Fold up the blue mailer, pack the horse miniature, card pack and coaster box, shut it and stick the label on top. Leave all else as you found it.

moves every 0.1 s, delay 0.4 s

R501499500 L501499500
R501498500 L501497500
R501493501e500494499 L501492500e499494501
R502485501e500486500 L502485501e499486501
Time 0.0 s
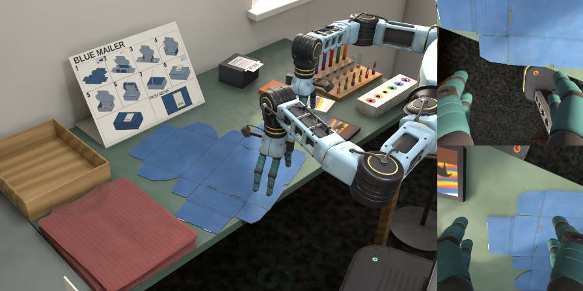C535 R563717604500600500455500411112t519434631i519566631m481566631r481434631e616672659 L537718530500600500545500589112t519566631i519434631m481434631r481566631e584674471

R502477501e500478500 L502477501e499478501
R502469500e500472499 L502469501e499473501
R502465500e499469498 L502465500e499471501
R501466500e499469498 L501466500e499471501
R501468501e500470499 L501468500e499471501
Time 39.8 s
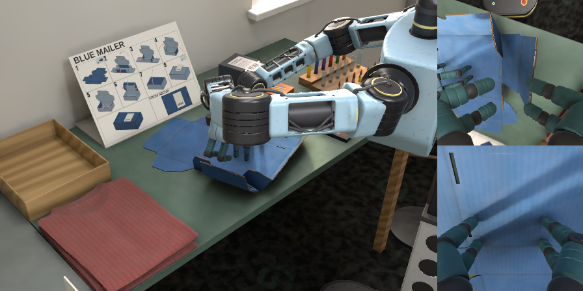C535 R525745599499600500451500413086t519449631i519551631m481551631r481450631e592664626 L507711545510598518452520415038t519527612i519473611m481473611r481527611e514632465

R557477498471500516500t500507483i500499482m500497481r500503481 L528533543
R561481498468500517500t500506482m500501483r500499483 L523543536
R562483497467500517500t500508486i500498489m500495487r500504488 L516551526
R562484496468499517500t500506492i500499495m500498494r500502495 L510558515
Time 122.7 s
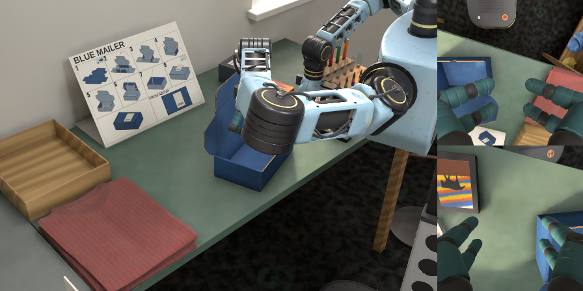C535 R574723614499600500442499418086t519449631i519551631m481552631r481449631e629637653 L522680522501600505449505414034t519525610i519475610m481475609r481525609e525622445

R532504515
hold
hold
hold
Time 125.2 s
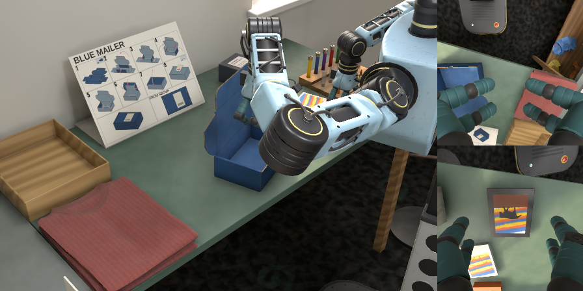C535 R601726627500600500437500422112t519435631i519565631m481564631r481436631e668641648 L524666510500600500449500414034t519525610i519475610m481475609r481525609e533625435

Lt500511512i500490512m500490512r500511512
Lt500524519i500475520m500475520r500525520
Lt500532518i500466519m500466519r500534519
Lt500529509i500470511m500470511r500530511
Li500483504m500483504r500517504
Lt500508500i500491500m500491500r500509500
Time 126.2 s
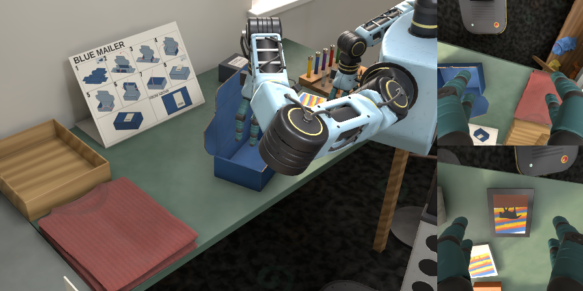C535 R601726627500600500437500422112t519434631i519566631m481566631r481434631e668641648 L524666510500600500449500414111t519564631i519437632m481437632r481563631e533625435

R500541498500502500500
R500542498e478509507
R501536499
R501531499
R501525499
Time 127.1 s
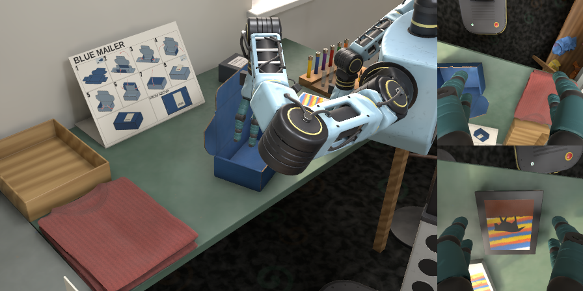C535 R600741627500600500436500424112t519434631i519565631m481566631r481434631e660644650 L524666510500600500449500414112t519566631i519434631m481434631r481566631e533625435

hold
Rt500510500i500489500m500489500r500511500
Rt500510499i500489499m500490499r500510499
Rt500497500i500501500m500494500r500502500
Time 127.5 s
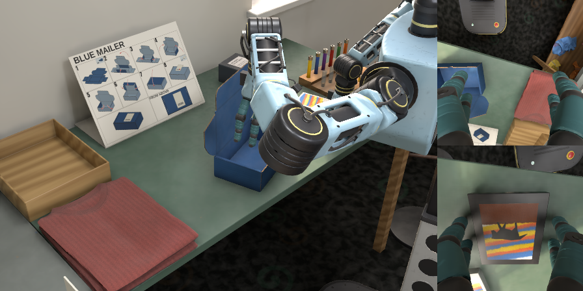C535 R600745627500600500436500424112t519434631i519565631m481566631r481434631e658645651 L524666510500600500449500414112t519566631i519434631m481434631r481566631e533625435

Rt500504501i500490502m500492502r500509502
Rt500512502i500479502m500481502r500519502
Rt500520501i500471500m500474501r500529501
Ri500473500
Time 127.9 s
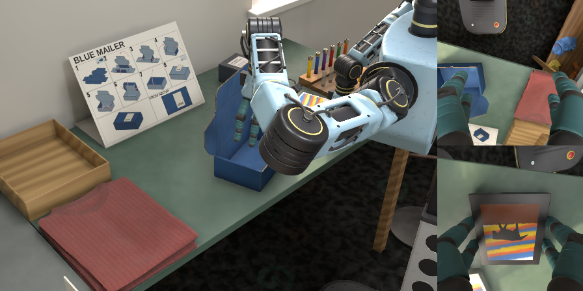C535 R600745627500600500436500423092t519446631i519554630m481554631r481446631e658645651 L524666510500600500449500414112t519566631i519434631m481434631r481566631e533625435

Rt500517501m500474500
Ri500472500
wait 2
R500474499 Lt500488500i500512500m500512500r500488500
R499449499
R493433495500499500500 Lt500489500i500512500r500489500
R485434489 Lt500491499i500510499m500510499r500490499
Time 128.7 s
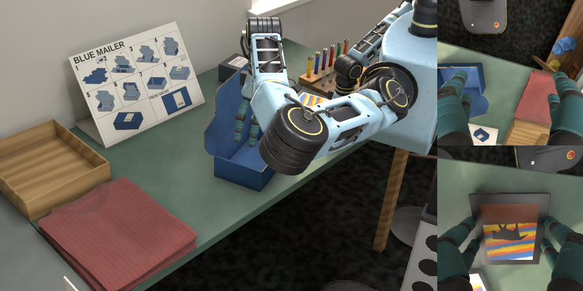C535 R600745627500600500436500423089t519447632i519552632m481553632r481447632e658645651 L524666510500600500449500414112t519566631i519434631m481434631r481566631e533625435

R468452478500497499500 Lt500497500i500505501m500504501r500495501
R450470468500496499500 Lt500488501i500519501m500519501r500481501
R436484460500495499500e413501516 Lt500497500i500505500m500504500r500495500
R429491455500494500500e403500509 Lt500487500i500519499m500519499r500481499
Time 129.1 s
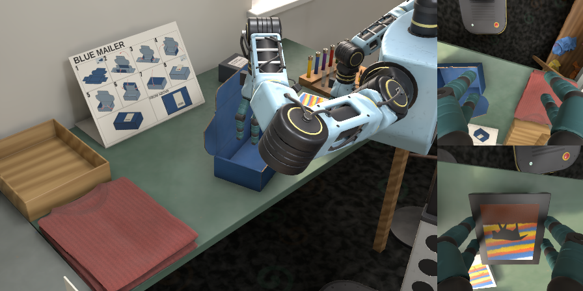C535 R599729626499600500436500423089t519447632i519552632m481553632r481447632e664641649 L524666510500600500449500414088t519552631i519448631m481447631r481553631e533625435

R428493452500494501500 Lt500503499i500494499m500495499r500506499
R428494451500494501500 Lm500494499
R428494451500494501500
R427494451499495501500
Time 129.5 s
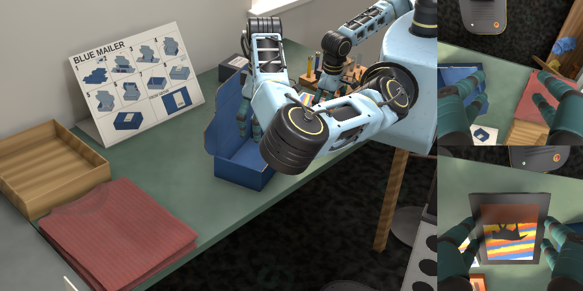C535 R585722618501600500439501421089t519447632i519552632m481553632r481447632e651642653 L524666510500600500449500414070t519545632i519459632m481457632r481542632e533624435

R426494451499495501500e422505464
R426495451499495502500e428504458
R427495451499494502500e432504451
R431495454500494502500
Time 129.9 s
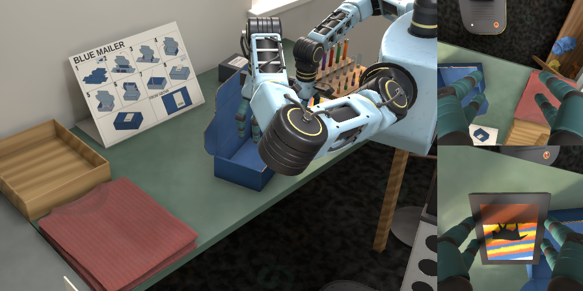C535 R563720604501600501444501417089t519447632i519552632m481553632r481447632e621642651 L524666510500600500449500414077t519547631i519454631m481454631r481546631e533625435

R449495466
hold
R488498492
hold
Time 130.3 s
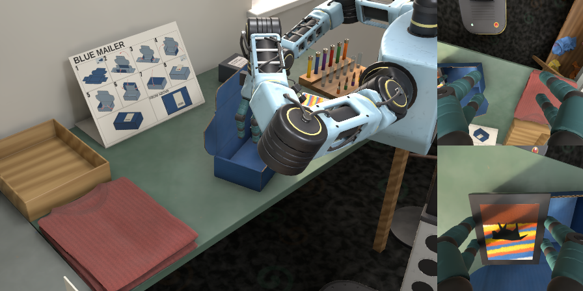C535 R540719589502600500449501414089t519447632i519552632m481553632r481447632e598644639 L524666510500600500449500414079t519547631i519453631m481453631r481547631e533624435

R500499500499500501500
hold
hold
R498516503
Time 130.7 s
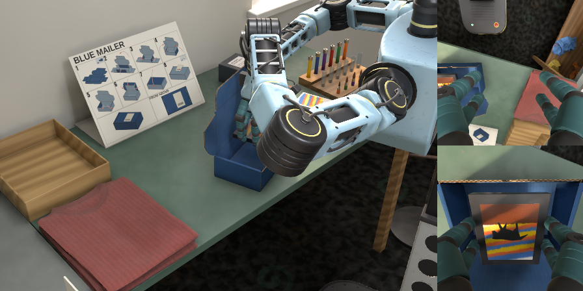C535 R530718582501600501451501413089t519447632i519552632m481553632r481447632e588645629 L524666509500600500449500414079t519547631i519453631m481453631r481547631e533624435

R496533505
R496545505
R497547503
R499546501
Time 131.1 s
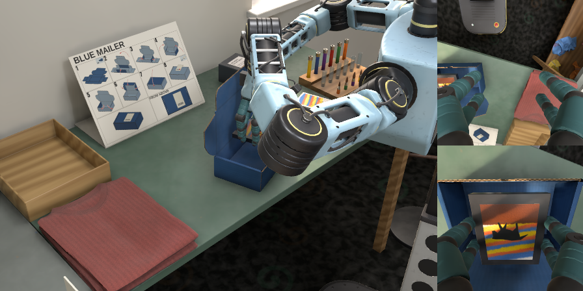C535 R530718582500600500451500413089t519447632i519552632m481553632r481447632e588645629 L524666509500600500449500414079t519547631i519453631m481453631r481547631e533625435

R500544501e497520488
R501534500
R501524501
R502515501
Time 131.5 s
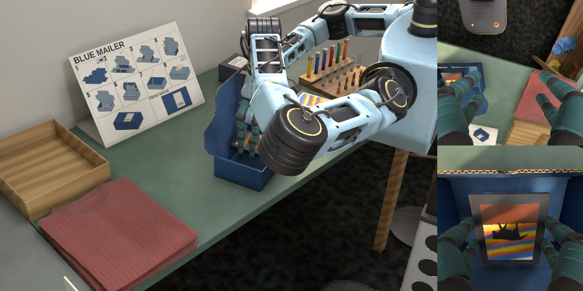C535 R528731583501600500451500413089t519447632i519552632m481553632r481447632e587651626 L524666510500600500449500414079t519547631i519453631m481453631r481547631e533625435

R502511501t500513501i500479501m500480501r500520501
R502507500t500504501i500493501m500493501r500507501
R501504500t500499500i500501500m500501500r500499500
Rt500497500i500503500m500503500r500497500
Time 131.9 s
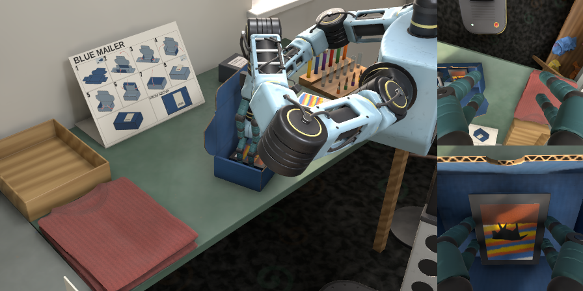C535 R528742583501600500451500413089t519447632i519552632m481553632r481447632e586656623 L524666509500600500449500414079t519547631i519453631m481453631r481547631e533625435

Rt500495500i500505500m500505500r500495500
Rt500492500i500508500m500508500r500492500
hold
hold
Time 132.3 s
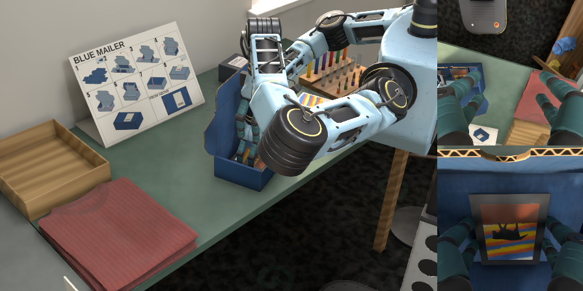C535 R528744583500600500451500413092t519446632i519554631m481554632r481446631e586658622 L524666509500600500449500414079t519547631i519453631m481453631r481547631e533625435

hold
hold
R501474500 Lt500494500i500506500m500506500r500495500
R502449501t500502500i500499500m500499500r500501500 Lt500488500i500512500m500512500r500489500
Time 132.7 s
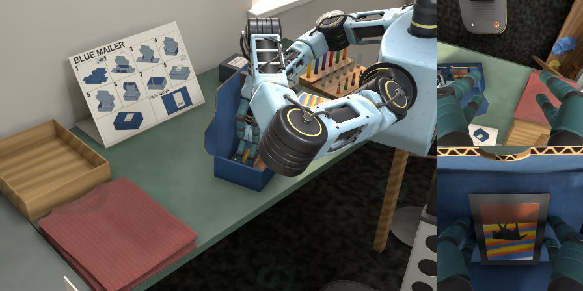C535 R528744583500600500451500413109t519437631i519562631m481562631r481437631e586658622 L524666509500600500449500414079t519547631i519453631m481453631r481547631e533625435

R504430503t500504501i500493502m500493502r500507502 Lt500488500r500489500
R509428507t500502500i500498500m500498500r500503500e509462523 Lt500488500i500511500m500512500r500489500
R522442521t500505501i500490502m500491502r500509502 Lt500488500i500512500m500512500r500488500
R536459535t500500499i500501499m500501499r500499499 Lt500490500i500512500m500512500r500488500
R549476548t500505500i500492501m500493501r500507501 Lt500495500i500505500m500505500r500495500
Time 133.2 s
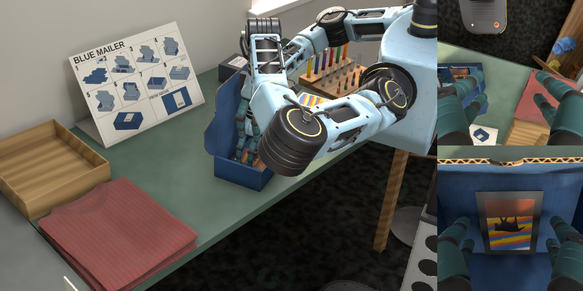C535 R528736583500600500451500413108t519438632i519562631m481562632r481438631e586655624 L524666509500600500449500414064t519539631i519460631m481460631r481541631e533625435

R556486556t500498499i500504498m500504498r500496498 Lt500497500i500505500m500504500r500494500
R560492561i500504499e565489542 Lt500495499i500508498m500508498r500492498
R559495563e568488536 Lt500499500i500502500m500502500r500498500
R556499566 Lr500499500
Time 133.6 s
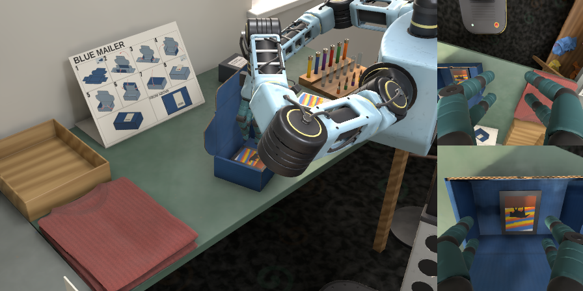C535 R536718592499600500451499413098t519442632i519556632m481557632r481443632e595644637 L524666509500600500449500414037t519526631i519473631m481473631r481528632e533625435

R551502569500501499500t500499500m500501500r500499500
R548505572 Li500499500m500499500
R545507574
R545508575
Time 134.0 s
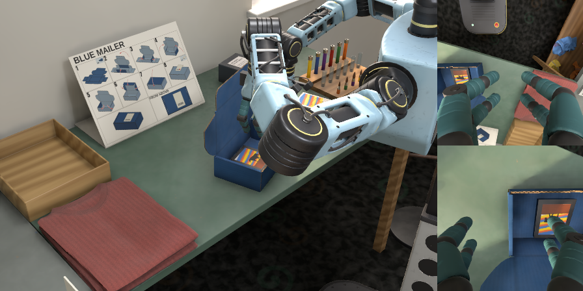C535 R551716608499600500451499413103t519440631i519560631m481560631r481440631e610641647 L524666510500600500449500414030t519523631i519477631m481477631r481523631e533625435

R544508575
R543508575
R543508575501501499500
R543508575
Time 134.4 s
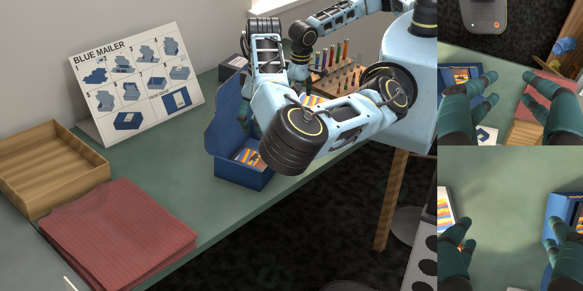C535 R564718630499600499451499413104t519440631i519560631m481560631r481440631e632640653 L524666510500600500449500414032t519524631i519476631m481476631r481524631e533625435

R541507571
R531505553
R519503531
hold
